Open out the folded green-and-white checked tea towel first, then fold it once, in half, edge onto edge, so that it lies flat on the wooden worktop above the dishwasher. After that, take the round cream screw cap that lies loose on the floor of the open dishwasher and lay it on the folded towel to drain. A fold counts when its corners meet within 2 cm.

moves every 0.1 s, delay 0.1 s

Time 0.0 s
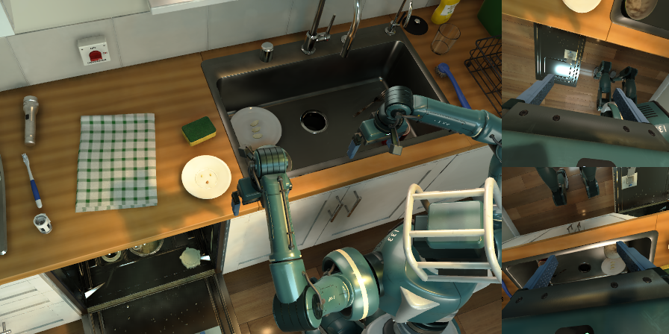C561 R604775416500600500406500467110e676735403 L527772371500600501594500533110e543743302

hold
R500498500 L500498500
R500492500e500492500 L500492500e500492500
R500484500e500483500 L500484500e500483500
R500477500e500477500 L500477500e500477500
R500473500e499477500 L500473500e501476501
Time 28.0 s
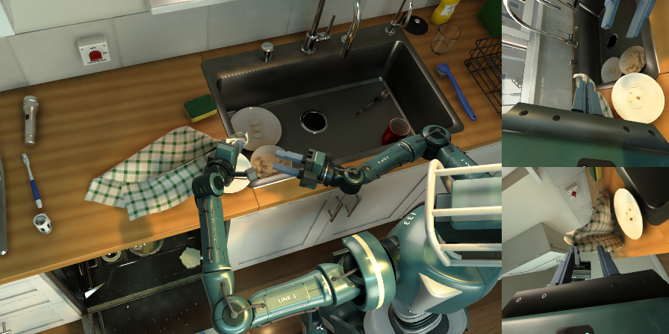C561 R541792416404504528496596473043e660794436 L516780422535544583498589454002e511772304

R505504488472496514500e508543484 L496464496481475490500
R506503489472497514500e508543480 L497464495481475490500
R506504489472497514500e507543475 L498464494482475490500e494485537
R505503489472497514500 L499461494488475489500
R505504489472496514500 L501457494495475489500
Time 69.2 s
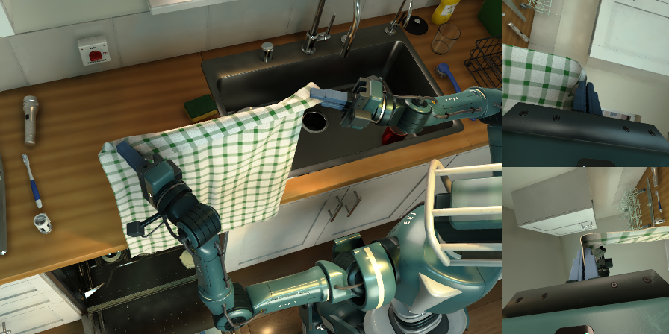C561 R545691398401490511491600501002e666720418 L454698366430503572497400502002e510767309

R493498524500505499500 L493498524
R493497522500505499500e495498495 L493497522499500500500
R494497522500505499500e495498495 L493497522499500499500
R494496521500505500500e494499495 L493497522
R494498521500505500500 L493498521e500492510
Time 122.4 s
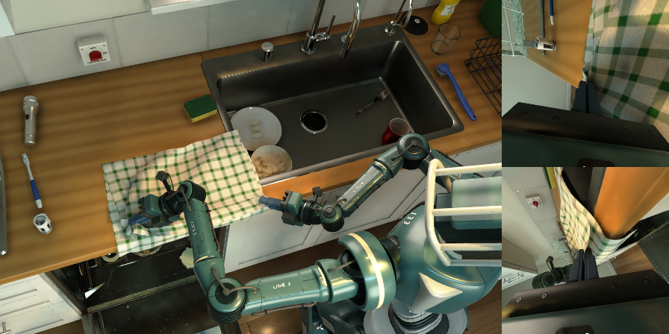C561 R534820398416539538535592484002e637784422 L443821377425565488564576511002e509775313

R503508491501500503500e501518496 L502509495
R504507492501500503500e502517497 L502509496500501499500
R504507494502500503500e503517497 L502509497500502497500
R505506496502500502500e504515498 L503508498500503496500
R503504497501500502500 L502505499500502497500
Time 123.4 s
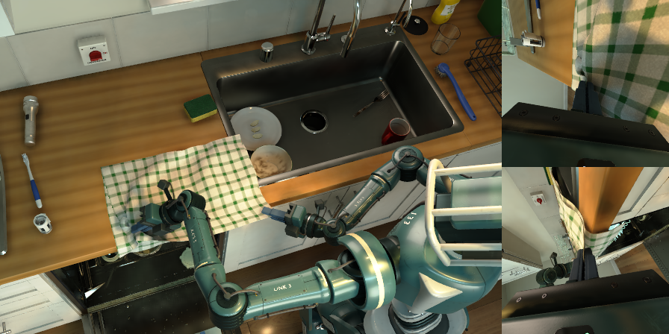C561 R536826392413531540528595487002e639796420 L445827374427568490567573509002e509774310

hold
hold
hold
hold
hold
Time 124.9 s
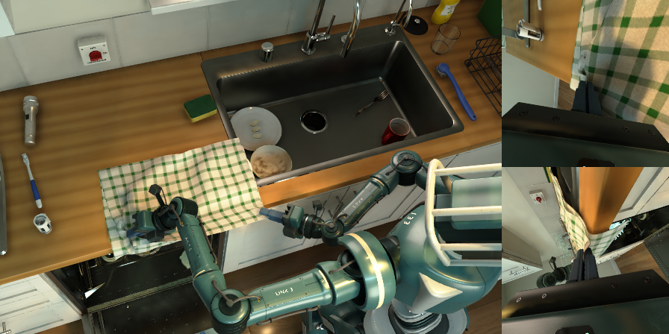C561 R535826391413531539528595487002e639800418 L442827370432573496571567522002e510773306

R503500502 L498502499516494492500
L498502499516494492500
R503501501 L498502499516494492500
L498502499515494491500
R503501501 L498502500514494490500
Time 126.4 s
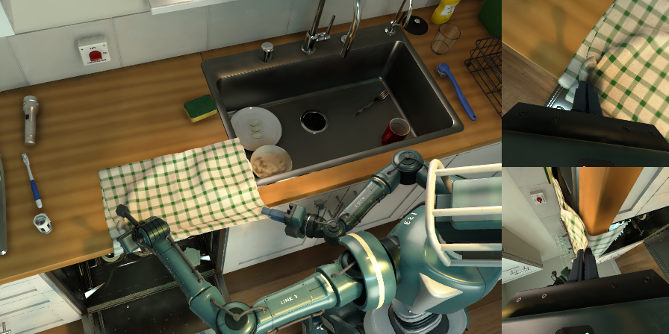C561 R536826392413531539528595487002e640800419 L442828371459586529574513566002e513771299

hold
R501501502500501500512 L499504500502505497500
R501501501500501500520 L499504500504510494500
R503501498 L501503500505512492500
R505502496500500499507 L501502500505511492500
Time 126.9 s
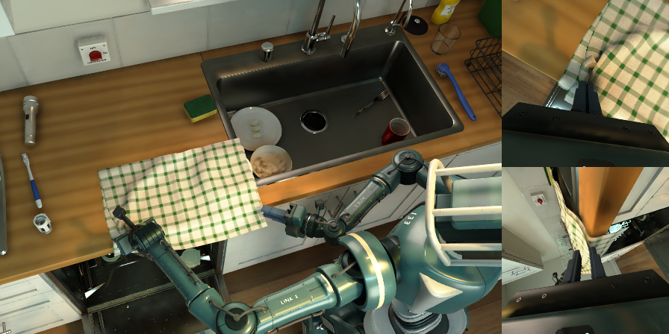C561 R537826392413530540527595487021e640800419 L441828370466587536580507560002e513771298

R511502495 L501502501503508495500
R516502493
R519501491
R520500490
R520497491
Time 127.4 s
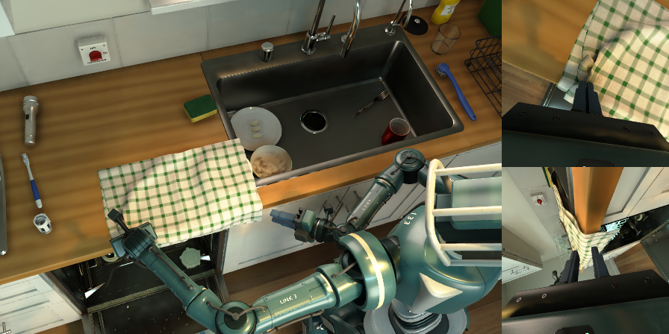C561 R544827389414531540528595487023e642801421 L441828370473586542585501552002e513771299

R516496493500500500503
R508497496
R502499499
hold
hold
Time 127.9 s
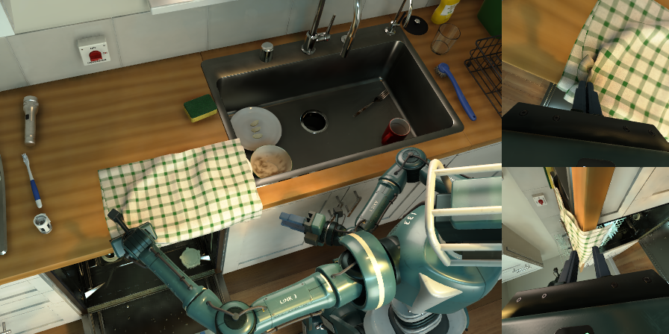C561 R550825386414531539528595487026e644802422 L441828370473586542585501552002e513771299

hold
hold
hold
hold
hold
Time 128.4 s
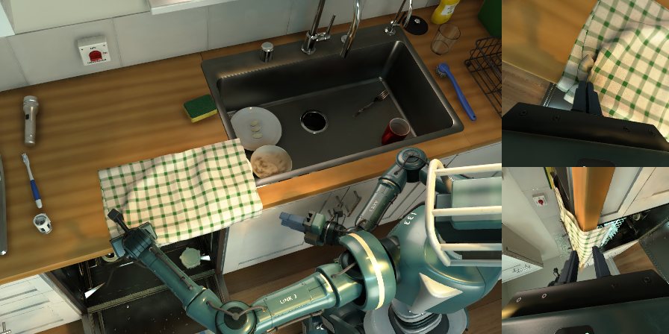C561 R550825386414531540528595487026e644802422 L441828370473586542585501552002e513771299

hold
hold
hold
hold
hold
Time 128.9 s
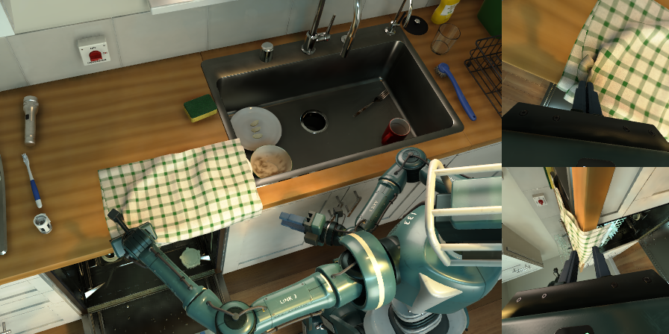C561 R550825386414531540528595487026e644802422 L441828370473586542585501552002e513771299

hold
L501503501500500499510
L499502500500500498508
L497502498501500498516
L495499497502500498500
L495500497502500497518
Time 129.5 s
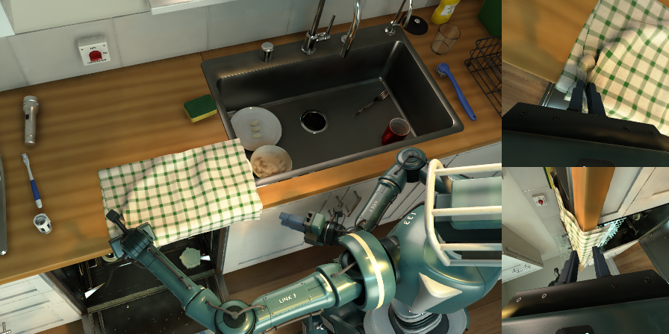C561 R550826386414531540528595487026e644802422 L441828370475587543585499553010e513771300

L494500498502501497500
L494501498501501497513
L494501497501500498500
L495501496501499498500
hold
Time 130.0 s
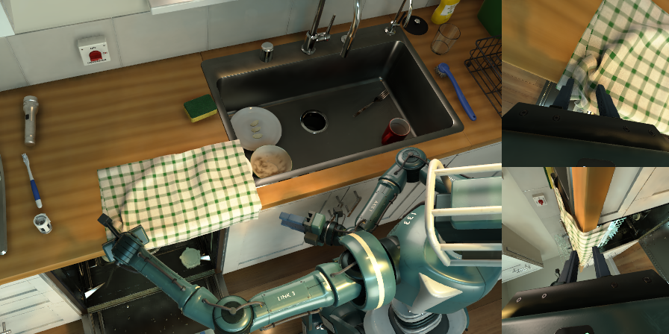C561 R550825386414531540528595487026e644802422 L438828369479586546585493552042e512772302

L499500499
L499496500
L499491500
L500487500
L501484500499500500504
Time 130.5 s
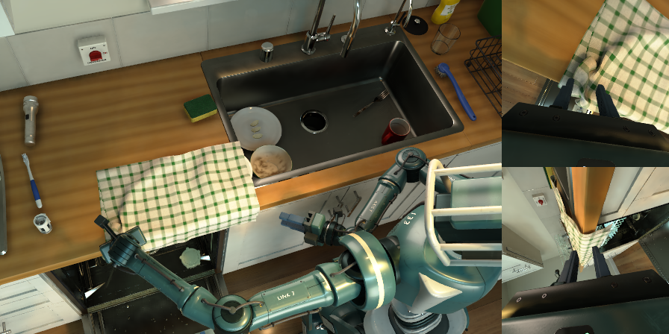C561 R550826386414531540528595487026e644802422 L437827368480586546585492552042e512772303

L501481498495501500500
L501478496491501499508
L501476494487500499500
L502476493487500499500
L502484495491500499500
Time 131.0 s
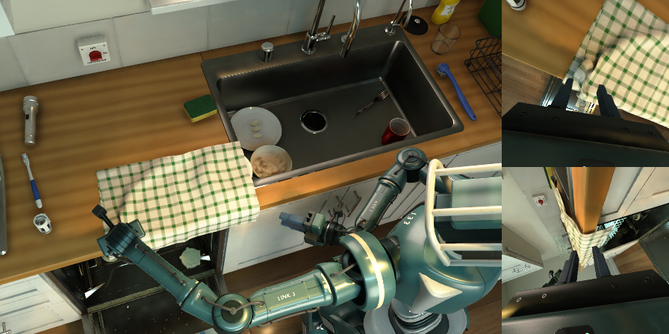C561 R550825386414531540528595487026e644802422 L438818366481590539585496552045e511772305

hold
hold
hold
hold
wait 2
L510502521502502501506
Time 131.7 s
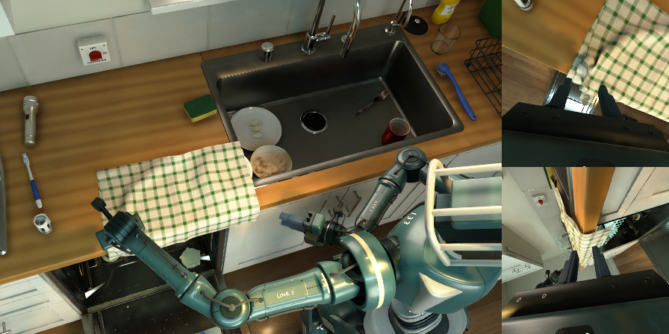C561 R550825386414531540528595487026e644802422 L438812365482594529585500552050e510772308

L521504541503505501513
R500500500 L527506552503506501500
L526506551504506501508
L526506551504506502500
L526505550504506502507
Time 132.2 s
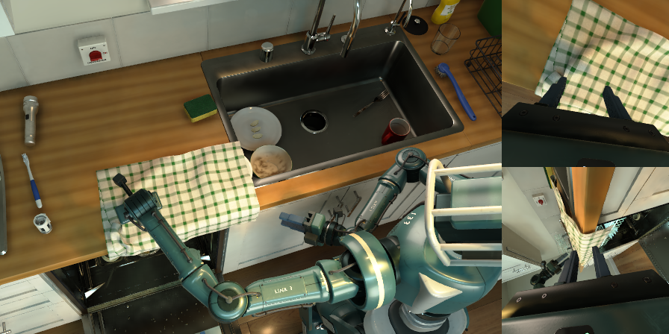C561 R550825386414531540528595487026e644802422 L448815386483592535589500545068e509773312

L527505550504506501500
L526505550504506501506e497502523
L525506549504505502500e497502524
L524508547503505502500e498502525
L518514536502504501500
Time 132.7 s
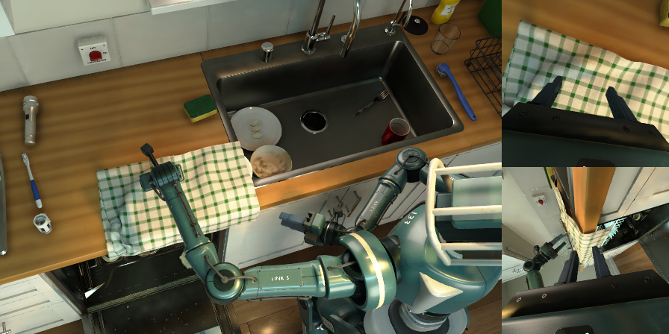C561 R550825386414531540528595487026e644801422 L460817410484589542593500537081e507775323

L511518524
L506521514
L503519510
L501516505
L500512501
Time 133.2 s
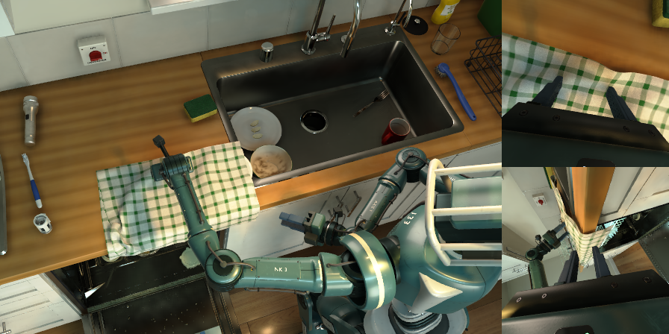C561 R550825386414531540528595487026e644802422 L465827423484588544594500533081e507777331

L500507499
hold
hold
L497502506500500500500
L495502513
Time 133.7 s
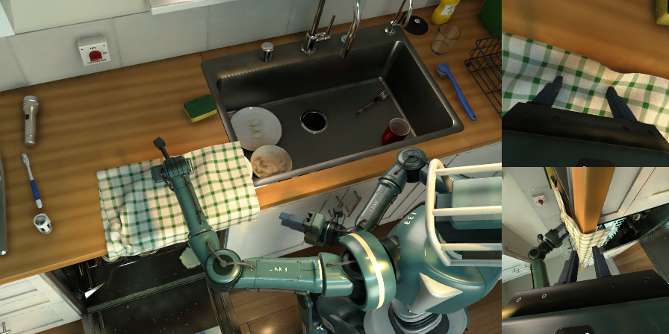C561 R550825386414531540528595487026e644802422 L465829423484588545594500534081e507778331

L494502518501499501500
L493502519501498501500
L493502518
L493502518501499501500
L493502518501499501500
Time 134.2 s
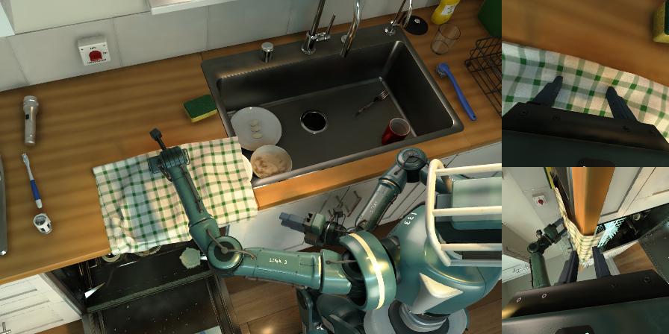C561 R550825386414531540528595487026e644802422 L462829432483587546594499535081e507780340

L493502518501498501500
L493502518
L493502518501499501500
L493502518501499501500
L493502517501498501500
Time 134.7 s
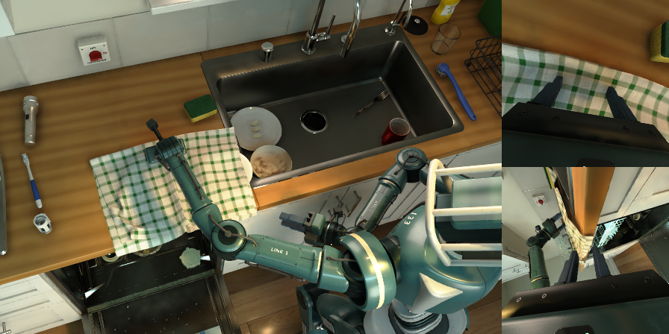C561 R550825386414531540528595487026e644802422 L459829440482586547593499537081e510781351

L496502512
hold
hold
hold
hold
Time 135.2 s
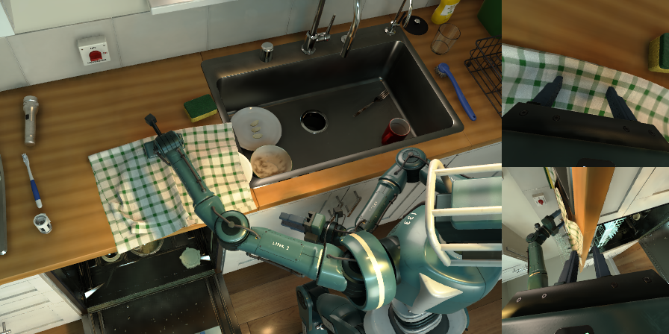C561 R550825386414531540528595487026e644802422 L457828444481586548592499538081e512781357

hold
hold
L498490498
L497479495
L496473490500498500500
L494477484500496500497
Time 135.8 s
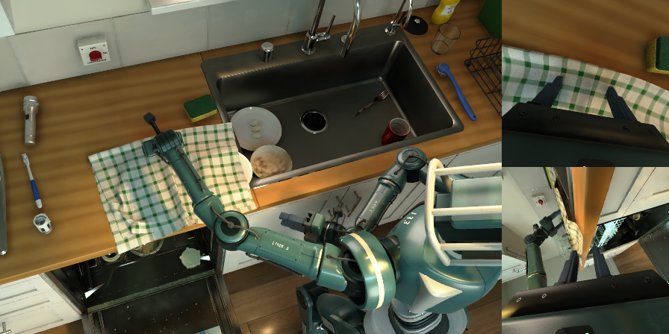C561 R549826386414531540528595487026e644802422 L457826444481586548592500538081e511779356

L489484473499488500500e491490475
L485491463499480499500e490491468
L483495456499476499500
L483498454499475499496
L482498454499475499500
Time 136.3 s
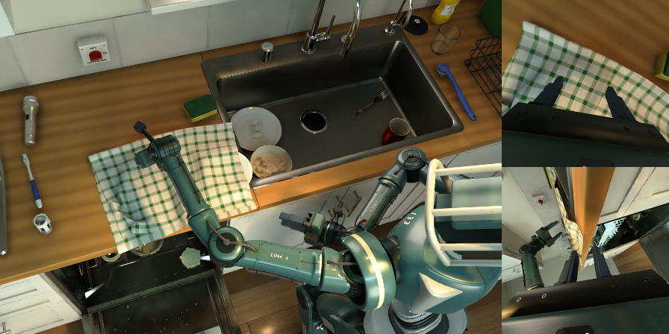C561 R550825386414531540528595487026e644802422 L451817428470587540580500560078e508775343

L482498454499475499500
L483498453499475499500
L484498453499475499496
L484498453499475499500
L484499456499477499500
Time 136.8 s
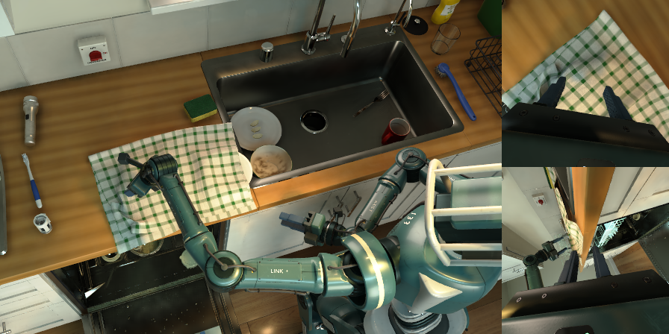C561 R550825386414531539528595487026e644802422 L444816406458588524549500587071e507774328

L486504463499484499500
L488509472500491500500
L493508485
L498503495
hold
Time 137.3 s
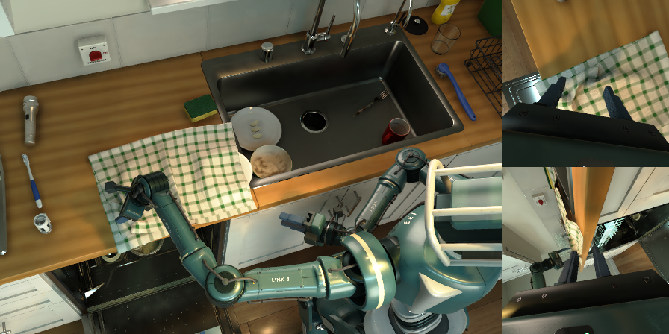C561 R550825386414531540528595487026e644802422 L437818386454588510521500598070e507774321

hold
L500511499
L500521498
L500523497
L500517498
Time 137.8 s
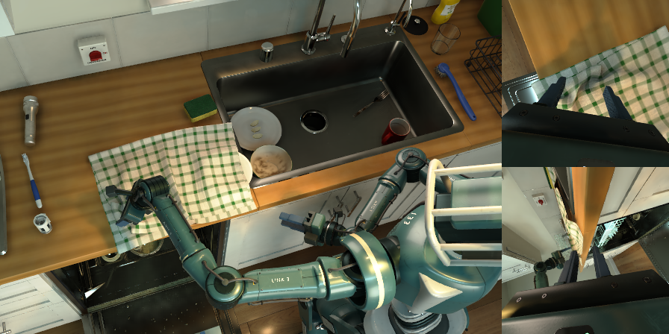C561 R550825386414531540528595487026e644802422 L437824386454588510522500598070e507775320

L500513499
L500510500
L500506500
hold
hold
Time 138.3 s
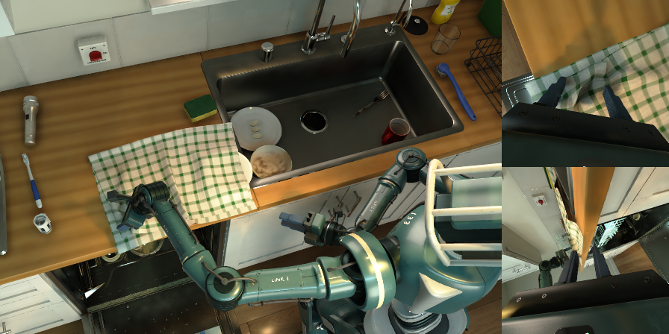C561 R550825386414531540528595487026e644802422 L437829386454588510522500598070e507776320

hold
L500501500
L500502500499500500505
L499502499
L499502498500500499513
L499502496
L499502496500500500509
L498501495
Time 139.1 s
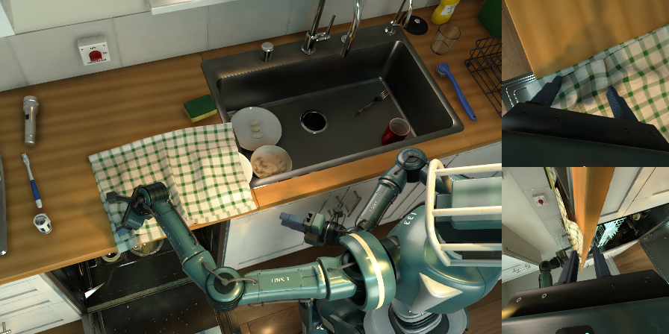C561 R550825386414531540528595487026e644802422 L437829385454588511522499598084e507776320

L498501495499500500510
L498502494
L499502495500500500509
L499502494
L499502495
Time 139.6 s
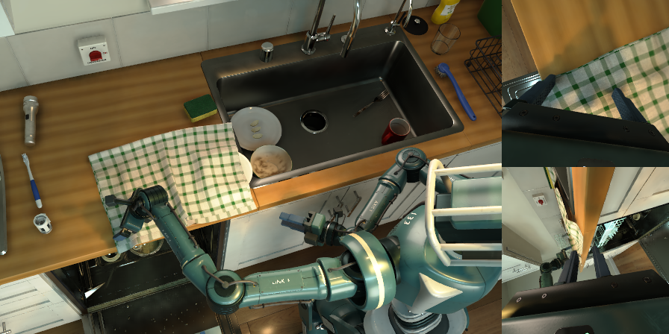C561 R550825386414531540528595487026e644802422 L436829382454588510522500598110e508775318

hold
hold
hold
hold
L499495500
L498489502
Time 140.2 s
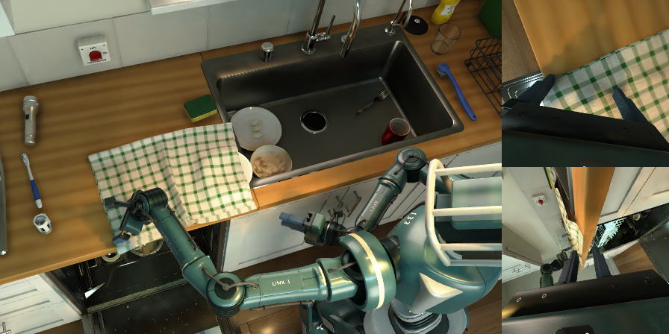C561 R550825386414531540528595487026e644802422 L436829381454588511522499598110e508775317

L498486509500500501500
L498488516500500503500
L496493526501500506500
L495498533502500508500e498500521
L496502533502500508500
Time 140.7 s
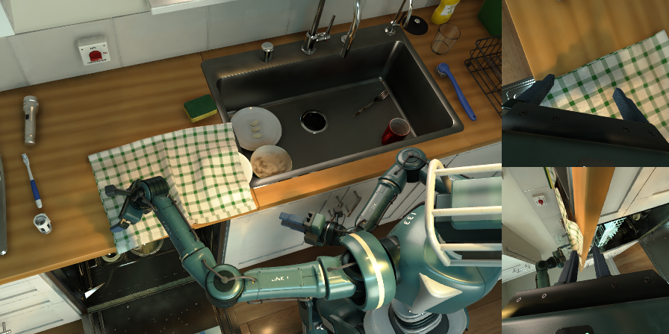C561 R550825386414531540528595487026e644802422 L434824389449585511522500598110e507776321

L496503527502500507500
L498507516
L498509507
L499510503
L500511502
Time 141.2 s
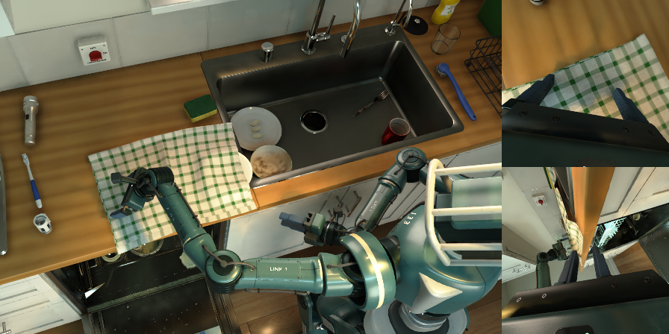C561 R550825386414531540528595487026e644802422 L432827399443581512521500598110e507777330

L500507501
hold
hold
hold
L491502499500501502500
L483502498501502504500
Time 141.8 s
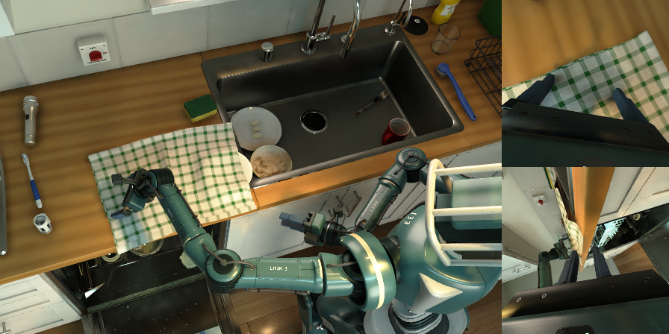C561 R550825386414531540528595487026e644802422 L432828399443581513521500598110e507777331

L478502496501502505500
L478502496501502505500
L478502496501501505500
L478502496501501505500
L477501496501502505500
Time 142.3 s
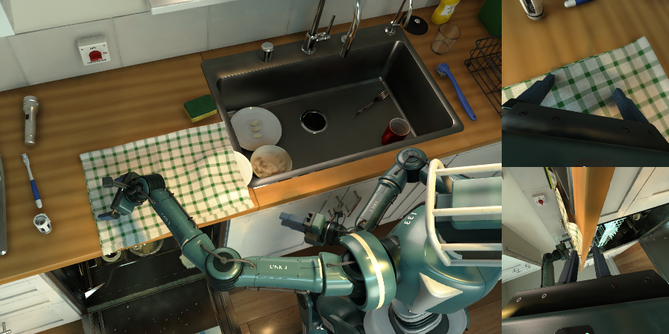C561 R550825386414531540528595487026e644802422 L424828398438576517525499597110e507779333

L478501496501502505500
L478501496501501505500
L478501496501501505500
L478501497501502505500
L478501496501502506500
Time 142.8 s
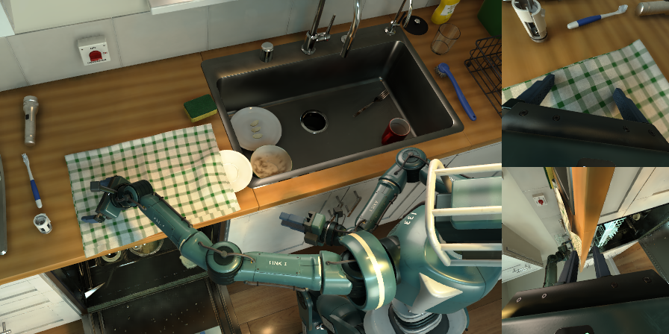C561 R550825386414531540528595487026e644802422 L412828396431570520527499596110e507781337

L478501497501502506500
L479501497501501505500
L487501498
L495501499500500501500
hold
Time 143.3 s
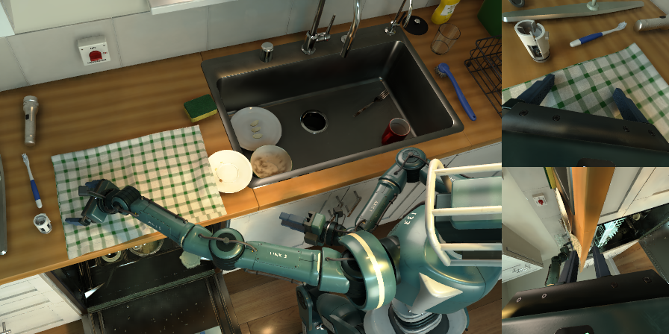C561 R550825386414531540528595487026e644802422 L402828394426563524530499595110e509784347

hold
hold
hold
hold
hold
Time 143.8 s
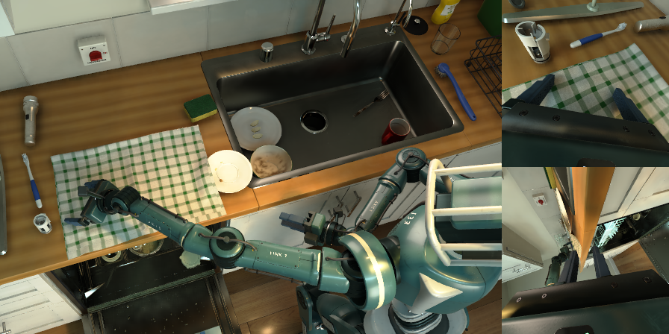C561 R550825386414531540528595487026e644802422 L402828394426563524530499595110e509784347

hold
hold
hold
hold
hold
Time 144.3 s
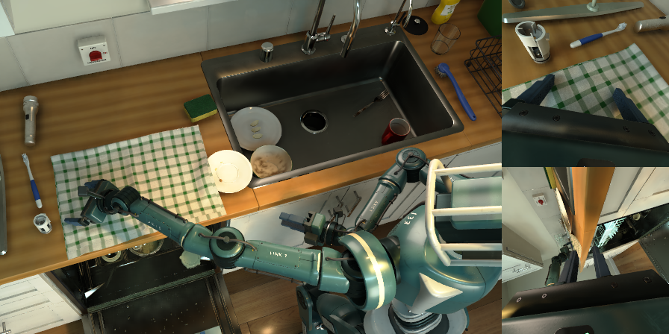C561 R550825386414531540528595487026e644802422 L402828394426563524530499595110e509784347

hold
L502496500
L506492500
L510491502499499498500
L514494505498499496500
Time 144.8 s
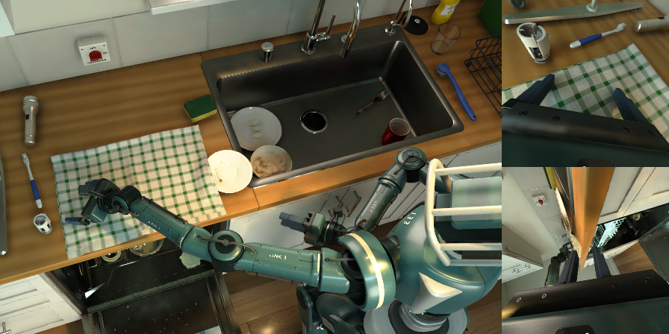C561 R549826386414531539528595487026e644802422 L403827394426563524530499595110e508782343

L517498508498498494500e498491497
L518502507497497493500
L513504506498498495500
L508506505
L504508502
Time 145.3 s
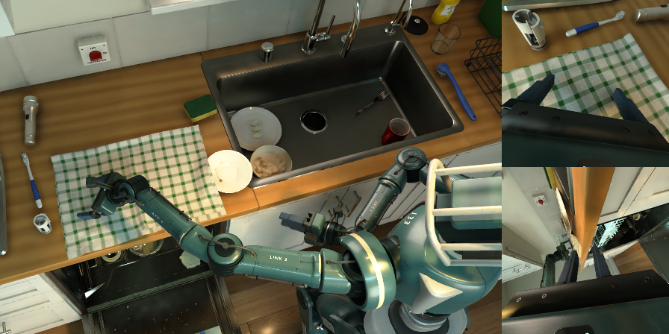C561 R550825386414531540528595487026e644802422 L411826398432570519527500596110e508779341

L502508500
L498505499501500501500
L494502499
L491502498500500502500
L490501498500500502500
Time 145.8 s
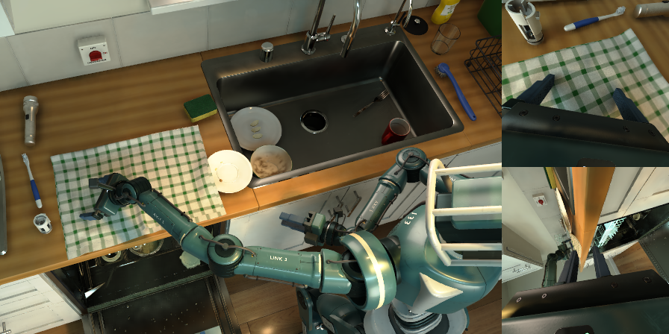C561 R550825386414531540528595487026e644802422 L411828398431570520527499596110e508780342

L490501497500500503500
L490502498
L494501498
hold
hold
